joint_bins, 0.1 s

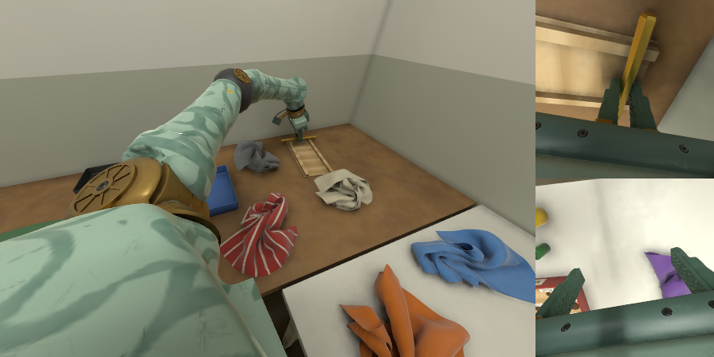R joints 123 94 -69 141 -120 148 173, 302 -360 182, 0 1 -100, 0 100 1, 110. L joints -56 125 39 44 146 -66 -21, 628 623 25, 29 6 -95, 26 96 14, 14. Torso joints 176. Base. Head 62 42. Camera 183 74 414, 35 66 -67, 88 -47 0

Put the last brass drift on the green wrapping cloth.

128 128 128 128 128 128 128 255 128 128 128 127 128 128 128 20 128 128 128 128 128 128
